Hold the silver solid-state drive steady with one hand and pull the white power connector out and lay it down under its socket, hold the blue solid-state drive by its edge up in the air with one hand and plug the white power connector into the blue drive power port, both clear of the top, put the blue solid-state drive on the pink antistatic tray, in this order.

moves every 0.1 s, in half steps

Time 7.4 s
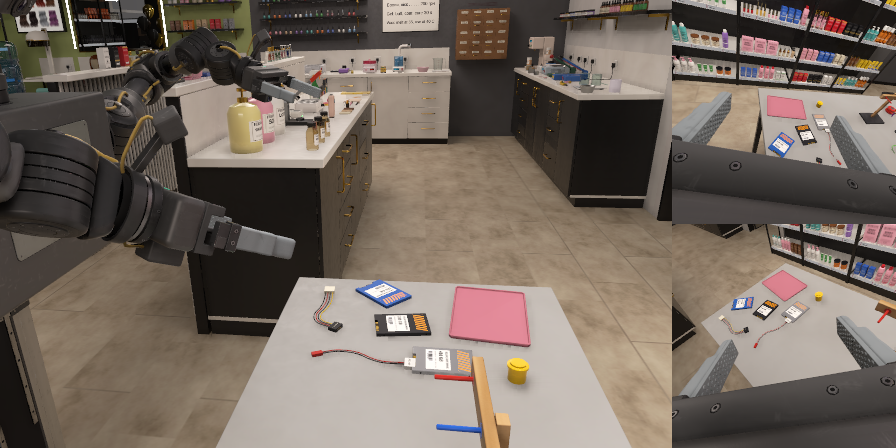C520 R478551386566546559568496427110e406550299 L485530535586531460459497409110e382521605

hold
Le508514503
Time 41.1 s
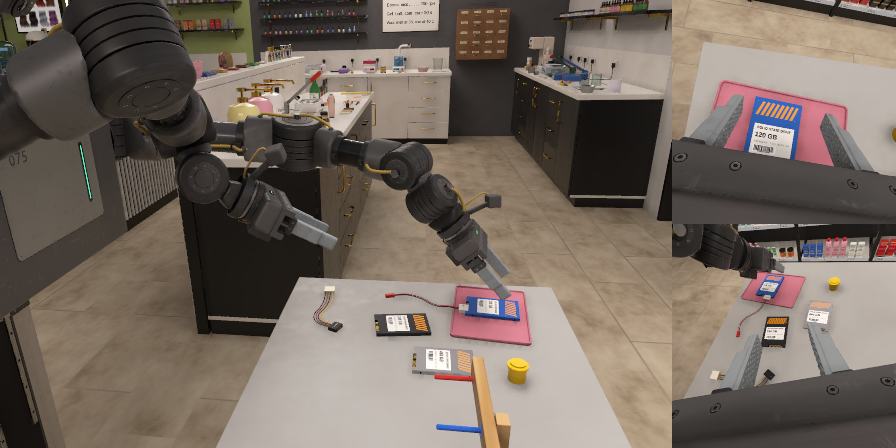C520 R497575445582553520524500403052e451501383 L578611474564574482473500404086e480550514

L462416512
L465432509
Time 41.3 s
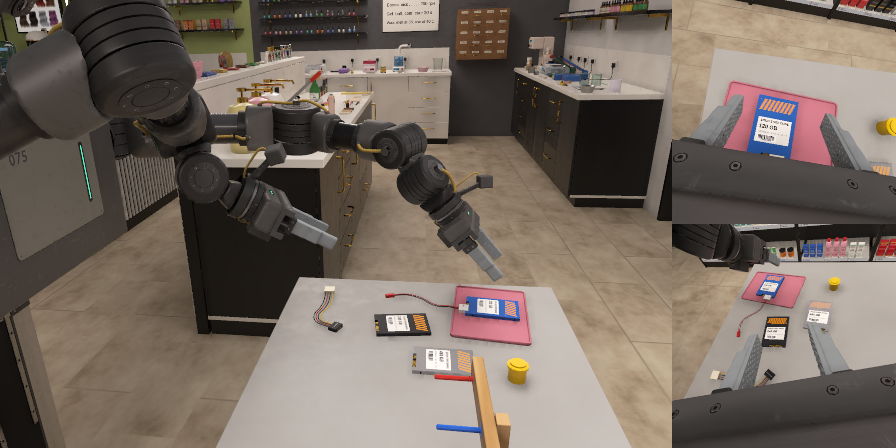C520 R496575445582553520524500403052e451501383 L574603476565574482473500404086e480544522

L476458506
L487478501
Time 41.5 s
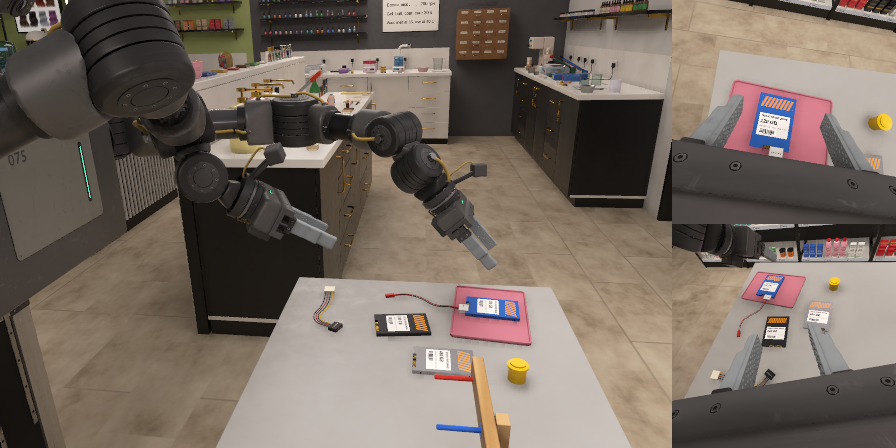C520 R496575445583553520524500403052e451501383 L572599476564574482473500404086e479541526

hold
hold
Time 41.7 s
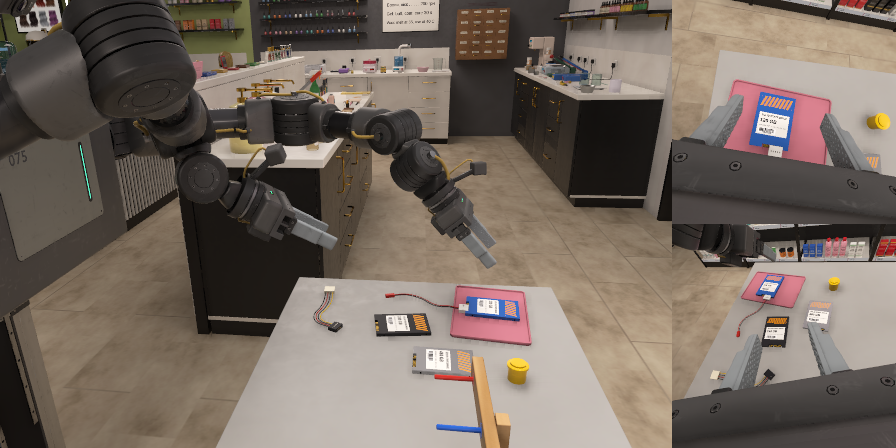C520 R496575445582553520524500403052e451501383 L572599476564575482473500404086e479541527

hold
hold
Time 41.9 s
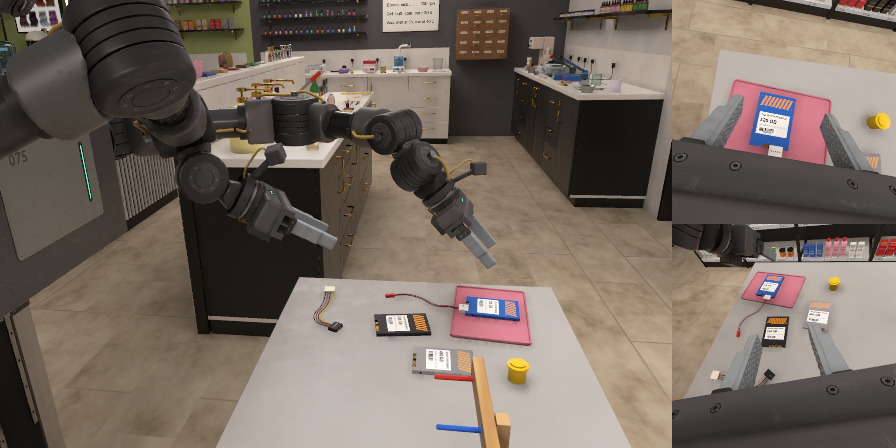C520 R496575445582553520524500403052e451501383 L572599476564575482473500404086e479541527

L500500500
hold
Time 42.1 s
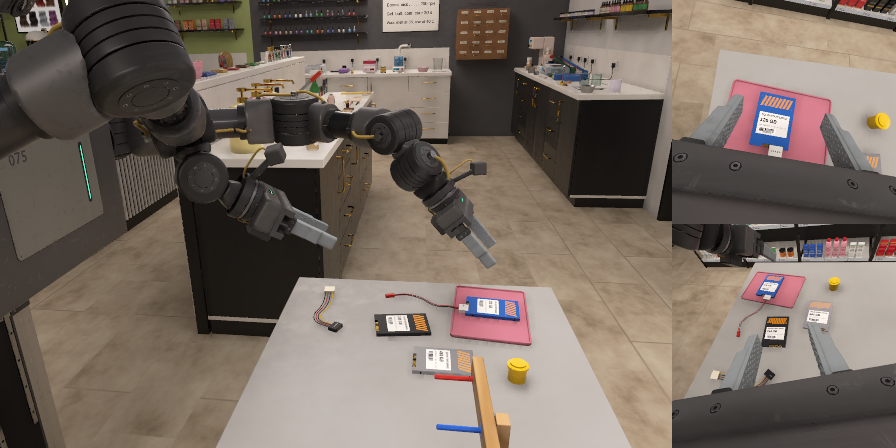C520 R496575445582553520524500403052e451501383 L572599476564575482473500404086e479541527

hold
hold
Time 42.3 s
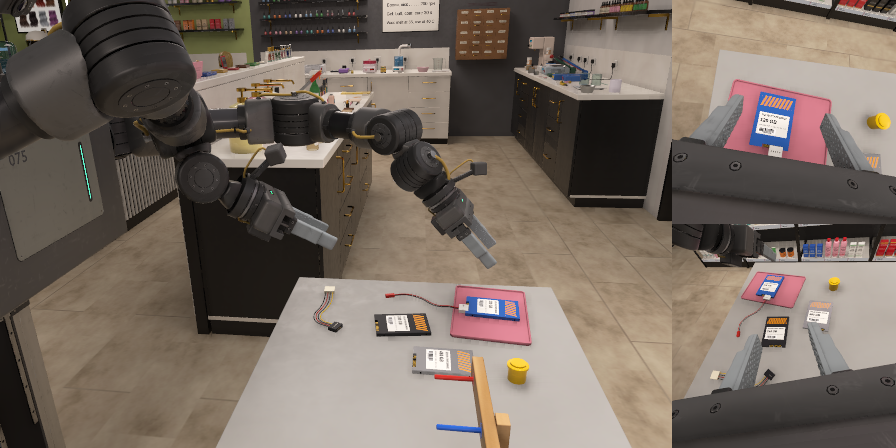C520 R496575445582553520524500403052e451501383 L572599476564575482473500404086e479541527

done
